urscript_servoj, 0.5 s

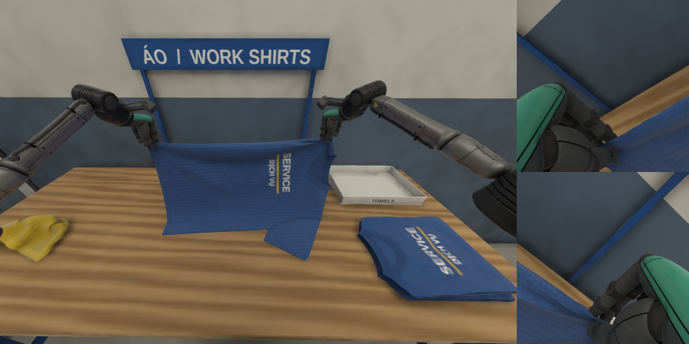R joints 88 37 -70 63 -116 60 -159, 712 -246 322, 15 2 -99, 98 8 15, 2, tips 14 33 125, 21 50 125, 4 51 127, -13 49 122, -27 49 109. L joints 72 48 -45 73 52 -70 19, 667 367 321, 14 2 -99, -99 -7 -14, 0, tips 15 -36 125, 22 -51 126, 3 -50 127, -12 -47 122, -27 -49 109. Torso joints 317. Base. Head 0 32. Camera 115 0 590, 82 0 -58, 0 -100 0
servoj([1.5438, 0.6503, -1.2169, 1.0974, -2.0329, 1.0495, -2.7741]) # right
rq_move(250) # right
set_thumb([0.014, 0.033, 0.125]) # right
set_index([0.021, 0.050, 0.125]) # right
set_middle([0.004, 0.051, 0.127]) # right
set_ring([-0.013, 0.049, 0.122]) # right
set_little([-0.027, 0.049, 0.109]) # right
servoj([1.2604, 0.8372, -0.7784, 1.2806, 0.9044, -1.2190, 0.3292]) # left
rq_move(255) # left
set_thumb([0.015, -0.036, 0.125]) # left
set_index([0.022, -0.051, 0.126]) # left
set_middle([0.003, -0.050, 0.127]) # left
set_ring([-0.012, -0.047, 0.122]) # left
set_little([-0.027, -0.049, 0.109]) # left
set_torso([0.317])
set_base([0.000, 0.000, 0.0000])
set_head([-0.0008, 0.5581])

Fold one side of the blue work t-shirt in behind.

servoj([1.5108, 0.6172, -1.2543, 1.0271, -2.0125, 0.9997, -2.7957]) # right
rq_move(255) # right
set_thumb([0.021, 0.077, 0.100]) # right
set_index([0.018, 0.024, 0.111]) # right
set_middle([0.005, 0.035, 0.118]) # right
set_ring([-0.013, 0.047, 0.121]) # right
servoj([1.1717, 0.7655, -0.6816, 1.2213, 0.8304, -1.2223, 0.2757]) # left
set_thumb([0.022, -0.083, 0.098]) # left
set_index([0.018, -0.025, 0.112]) # left
set_middle([0.006, -0.035, 0.118]) # left
set_ring([-0.012, -0.048, 0.122]) # left
set_torso([0.374])
set_base([0.000, 0.000, -0.0001])
set_head([-0.0024, 0.5592])
